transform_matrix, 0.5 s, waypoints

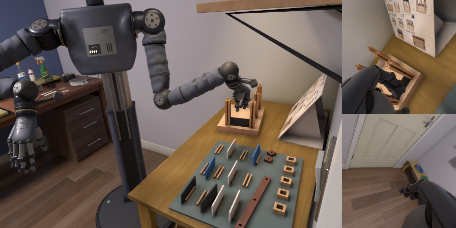R 484 -208 252, 0 0 -100, 100 0 0, 96, tips 15 -12 123, 21 106 124, 4 106 125, -13 107 122, -28 104 102. L 222 573 211, -11 -7 -99, 58 -81 0, 25, tips 15 -26 124, 24 -67 125, 6 -66 125, -10 -40 66, -22 -39 60. Base. Camera 1176 178 664, -90 7 -42, 12 99 -9
right matrix: 0.000 1.000 -0.002 0.484 1.000 0.000 0.000 -0.208 0.000 -0.002 -1.000 0.252; gripper: 0.096; thumb: 0.015 -0.012 0.123; index: 0.021 0.106 0.124; middle: 0.004 0.106 0.125; ring: -0.013 0.107 0.122; little: -0.028 0.104 0.102
left matrix: 0.807 0.580 -0.105 0.222 0.576 -0.814 -0.073 0.573 -0.128 -0.002 -0.992 0.211; gripper: 0.025; thumb: 0.015 -0.026 0.124; index: 0.024 -0.067 0.125; middle: 0.006 -0.066 0.125; ring: -0.010 -0.040 0.066; little: -0.022 -0.039 0.060
base: 0.000 0.000 0.000

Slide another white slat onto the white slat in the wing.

right matrix: 0.000 1.000 -0.001 0.484 1.000 0.000 0.000 -0.208 0.000 -0.001 -1.000 0.253
left matrix: 0.990 0.046 -0.133 0.394 0.046 -0.999 -0.004 0.499 -0.133 -0.002 -0.991 0.160; gripper: 0.026; thumb: 0.015 -0.026 0.125; middle: 0.006 -0.067 0.125; little: -0.021 -0.039 0.059
